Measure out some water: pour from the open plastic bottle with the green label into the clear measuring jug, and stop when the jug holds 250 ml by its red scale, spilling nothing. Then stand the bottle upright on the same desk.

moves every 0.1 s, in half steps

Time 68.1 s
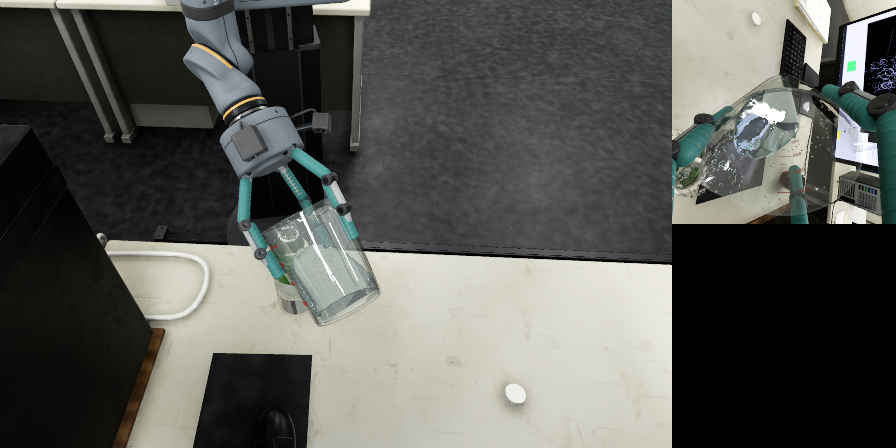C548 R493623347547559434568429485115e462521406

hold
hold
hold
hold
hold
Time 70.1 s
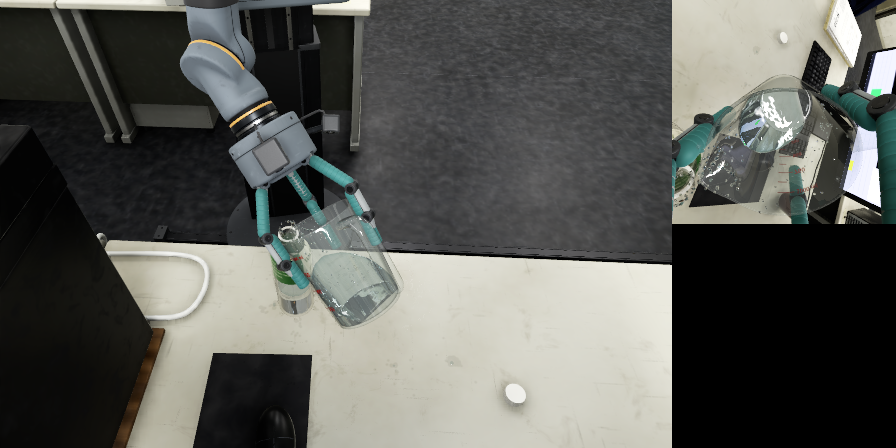C548 R500625347551572453578439491115e467517403

R534512506511472515500
R534514506511472515500
R533514508509472518500
R531516508509472518500
R531516510509472518500
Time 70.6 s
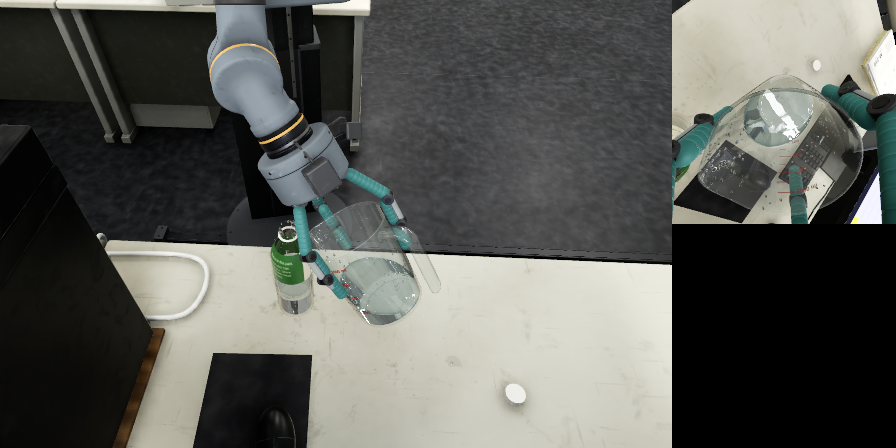C548 R509630349547585475588453508115e474517399

R529516510507472518500
R529518512505470518500
R529518512503470518500
R525520513503470520500
R523522511503470520500
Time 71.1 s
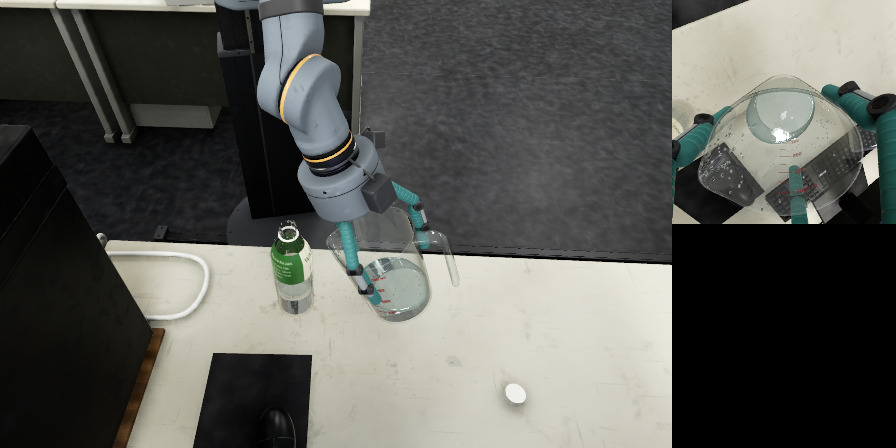C548 R516635352537593491590467528115e484523397

R523522511501470520500
R521524511499470518500
R519524511499470518500
R519524511497468518500
R519526509497468518500
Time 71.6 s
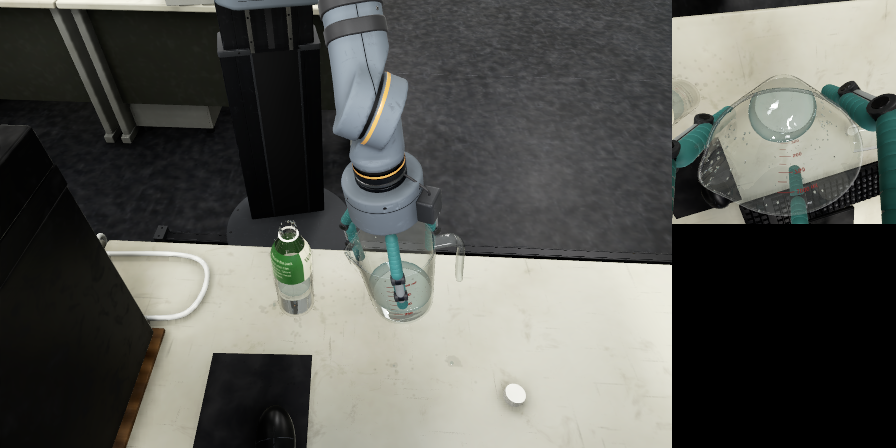C548 R522642355518598501582485555115e496531397

R519530509497468516500
R518534507495468514500
R516538505493468512500
R516540505495470510500
R512542505496474508500
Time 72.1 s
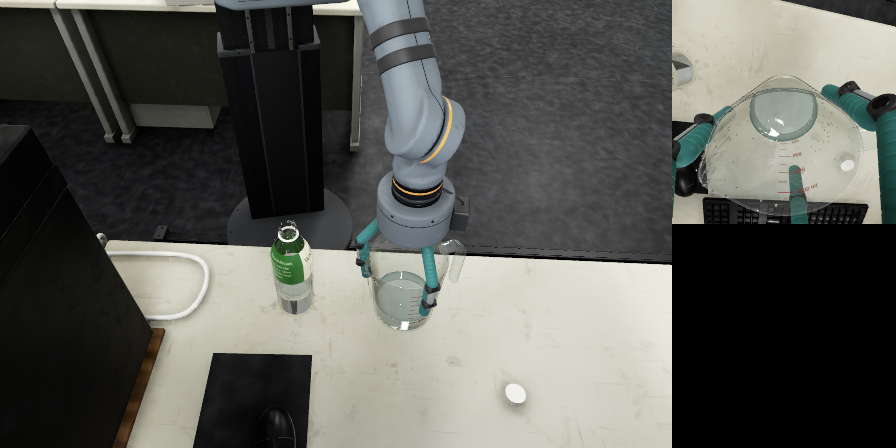C548 R527653357504600500563498578115e506542399

R508542504496480506500
R506534502498490502500
R504522502500496500500
R500512500
R500506500
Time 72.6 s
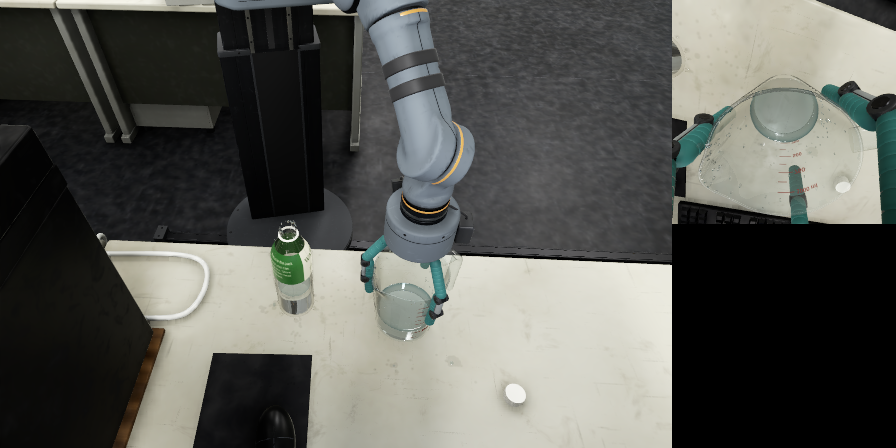C548 R528661357501600499555500583115e508551400

R500502500500500500500
hold
hold
R500502500500500502512
hold
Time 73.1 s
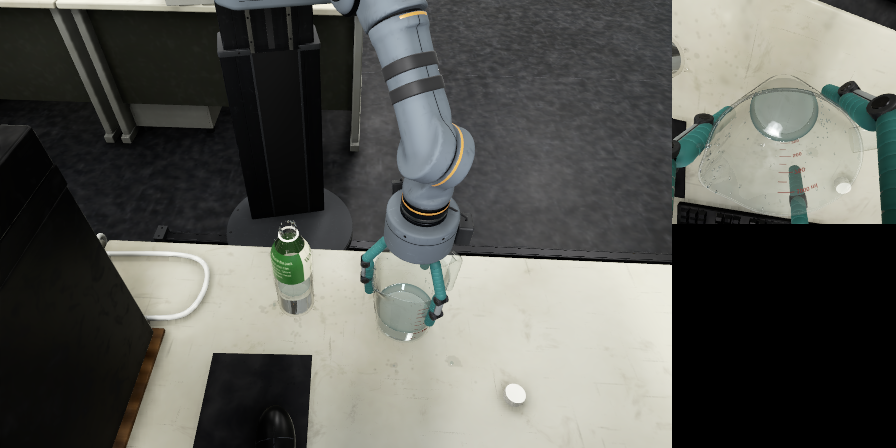C548 R528662357500600500555500583117e508552400

R500502500500500500500
hold
hold
hold
R500498500
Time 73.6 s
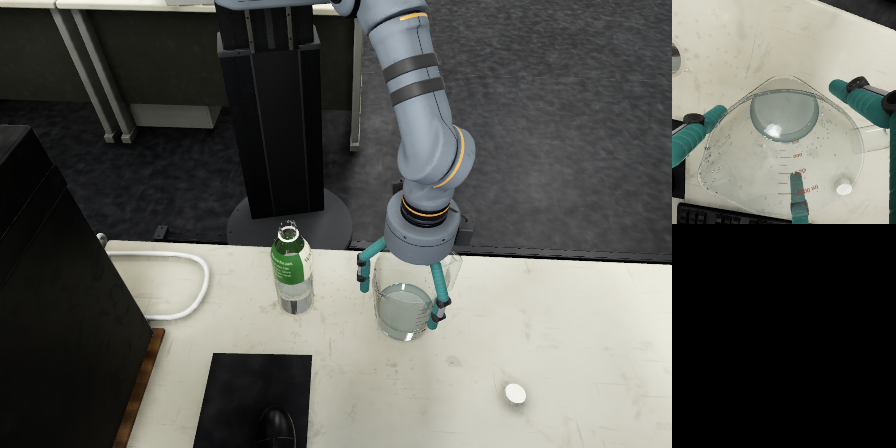C548 R528662357500600500555500583128e508552400

R500490500
R500480500
R500464500
R500450502
R500434502
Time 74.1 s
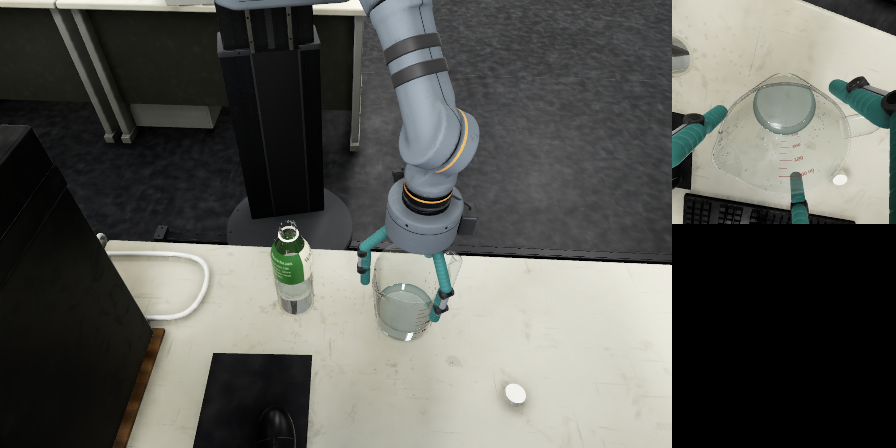C548 R528655357500600499555500583128e508545400

R498426504
R498422506
R496426508
R495434512
R493446516
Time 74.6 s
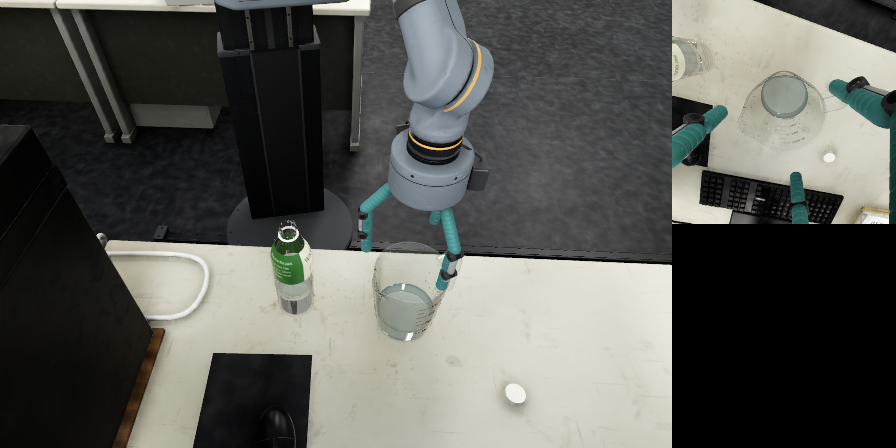C548 R528635359500600499555501583128e506527403

R493464518
R495480514
R498492508
hold
R500500500
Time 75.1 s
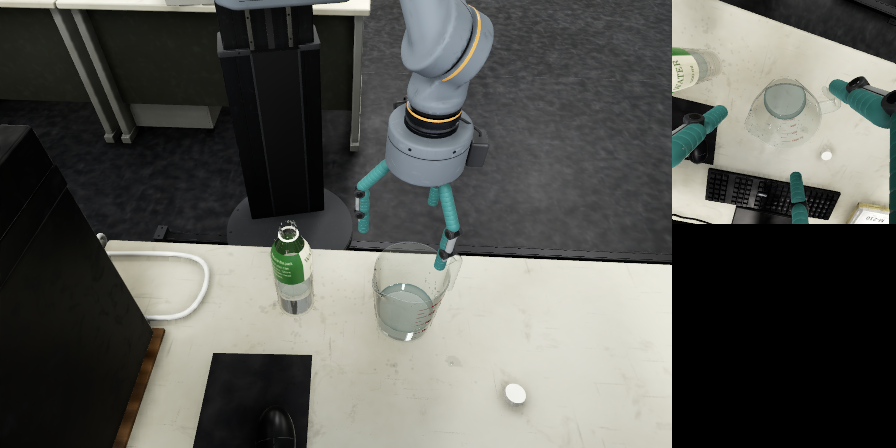C548 R527629362500600500555500583128e506521405

hold
hold
hold
hold
hold
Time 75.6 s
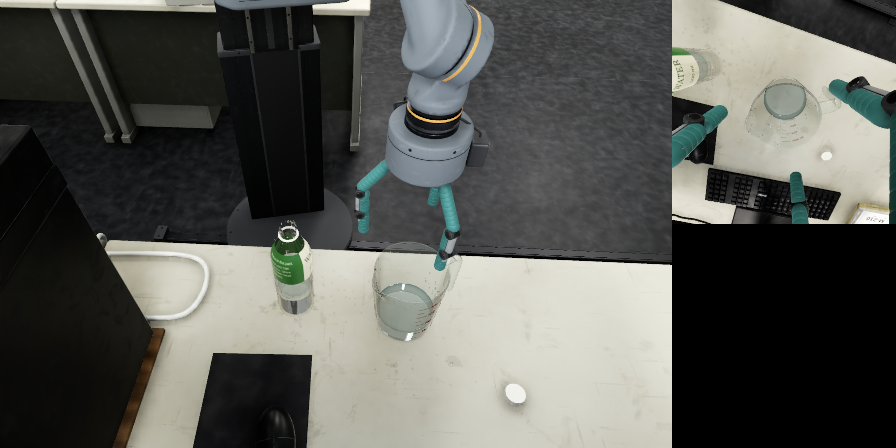C548 R526629362500600500555500583128e506521405

hold
hold
hold
hold
hold
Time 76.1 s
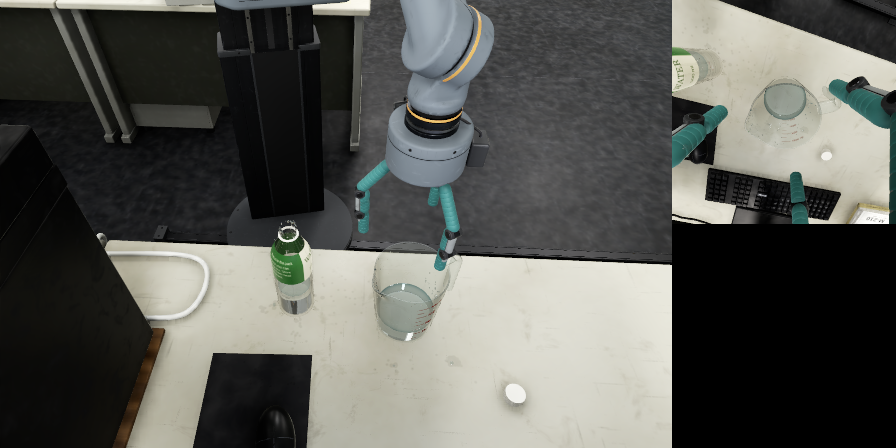C548 R527629362500600500555500583128e506521405

hold
hold
hold
hold
hold
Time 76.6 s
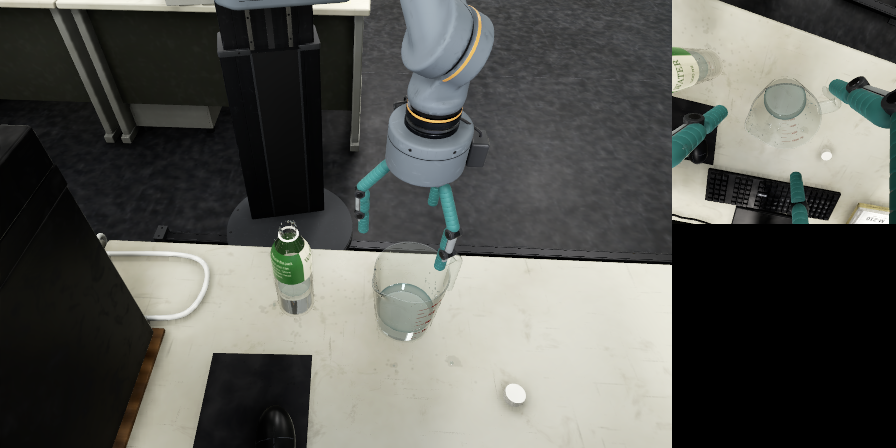C548 R527629362500600500555500583128e506521405

done
